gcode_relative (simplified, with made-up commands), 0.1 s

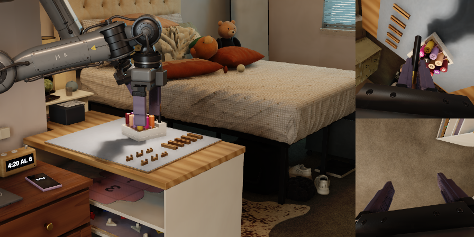R 500 7 1118, 0 0 -100, 0 100 0, 94. L 213 713 993, 35 27 -90, -93 4 -35, 15. Base. Camera 928 -1193 1460, -27 93 -27, 96 28 0

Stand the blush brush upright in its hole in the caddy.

T2 G91 G1 X-4.5 Y18.3 Z7.4 A5.7 B2.0 C-4.5 S7.9
